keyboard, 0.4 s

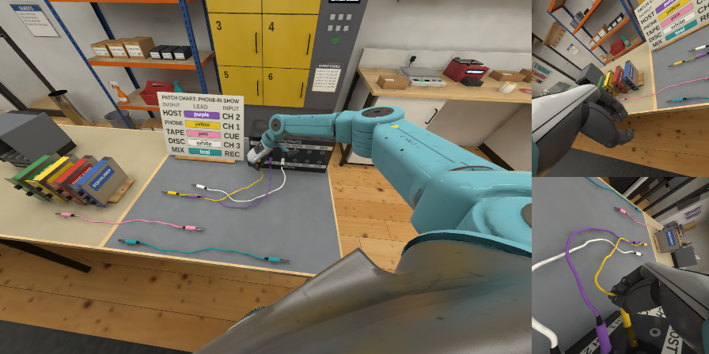R -29 527 532, 4 94 33, -93 16 -33, 0, tips 18 49 122, 28 52 126, 6 52 125. L -533 327 76, 0 100 0, 47 0 -88, 24, tips 15 -28 124, 24 -67 126, 7 -66 125. Base. Head -28 48. Camera 1450, 0 75 66, 100 0 0

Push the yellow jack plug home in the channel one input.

R> s2 z24 thumb -4 -42 12 index 4 27 6 middle 2 28 7
